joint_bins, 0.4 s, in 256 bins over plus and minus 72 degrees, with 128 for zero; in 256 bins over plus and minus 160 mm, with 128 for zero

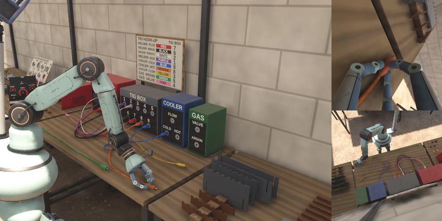R joints 48 45 117 40 -35 55, 272 -511 17, 9 -74 -66, -82 -43 38, 15, tips 0 -15 144, 13 7 143, -14 11 144. Torso joints 276. Base. Camera -529 -1393 782, 68 66 -33, 70 -71 1

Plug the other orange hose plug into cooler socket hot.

128 119 133 133 131 123 1 128 125 129 135 132 132 122 129 132 128 128 128 128
